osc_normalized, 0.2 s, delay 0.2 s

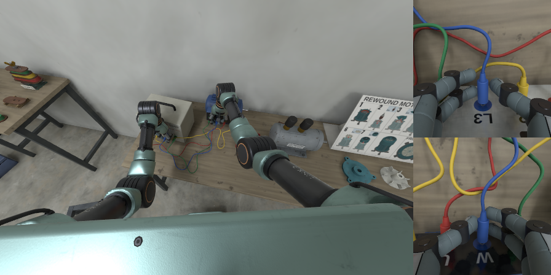R 638 -90 69, 4 9 -99, 19 98 10, 6, tips 0 -12 144, 12 11 145, -12 12 146. L 553 205 56, 3 -1 -100, 41 91 0, 15, tips 0 18 145, 12 -16 147, -12 -13 146. Base. Camera 124 -3 721, 54 -3 -84, -5 -100 0

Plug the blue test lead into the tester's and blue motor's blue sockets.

[0.030, -0.011, 0.012, 0.000, 0.000, 0.000, 1.00, 0.000, 0.000, 0.000, 0.000, 0.000, 0.000, 0.000, 0.000, 0.000, 0.025, -0.008, 0.013, -0.002, -0.012, -0.015, 1.00, 0.000, -0.112, -0.051, 0.000, 0.083, -0.035, 0.000, 0.085, -0.036, 0.000, 0.000, 0.000]
